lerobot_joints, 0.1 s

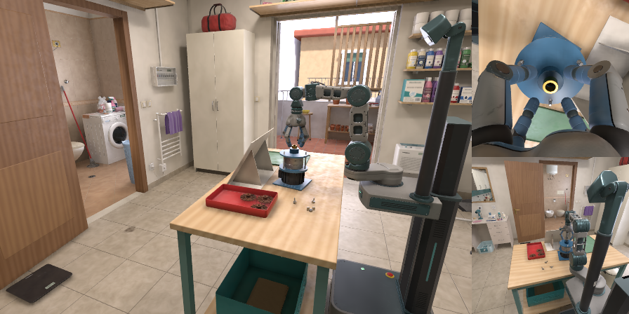R joints -28 36 -2 98 0 83 19, 520 35 237, 0 0 -100, 89 -45 0, 64, tips 0 -42 157, 42 0 158, 0 41 158, -42 0 158. Torso joints 581. Base. Camera 291 1434 585, 36 -88 -29, -93 -38 -1
{"j1.pos": -28.3, "j2.pos": 36.1, "j3.pos": -1.8, "j4.pos": 98.5, "j5.pos": 0.3, "j6.pos": 83.2, "j7.pos": 18.7, "grip.pos": 40, "thumb_x.pos": 0.0, "thumb_y.pos": -41.9, "thumb_z.pos": 157.3, "index_x.pos": 41.9, "index_y.pos": 0.0, "index_z.pos": 157.5, "middle_x.pos": 0.0, "middle_y.pos": 41.4, "middle_z.pos": 157.8, "ring_x.pos": -41.7, "ring_y.pos": 0.0, "ring_z.pos": 157.7, "t1.pos": 580.6, "forward.pos": 0.0, "left.pos": 0.0, "turn_left.pos": 0.0}

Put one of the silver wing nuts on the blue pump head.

{"j1.pos": -30.4, "j2.pos": 34.8, "j3.pos": -2.6, "j4.pos": 96.8, "j5.pos": 0.8, "j6.pos": 85.7, "j7.pos": 21.5, "grip.pos": 40, "thumb_x.pos": 0.0, "thumb_y.pos": -42.5, "thumb_z.pos": 157.3, "index_x.pos": 42.0, "index_y.pos": 0.0, "index_z.pos": 157.5, "middle_x.pos": 0.0, "middle_y.pos": 41.2, "middle_z.pos": 157.8, "ring_x.pos": -41.8, "ring_y.pos": 0.0, "ring_z.pos": 157.7, "t1.pos": 580.6, "forward.pos": -0.1, "left.pos": 0.0, "turn_left.pos": 0.0}
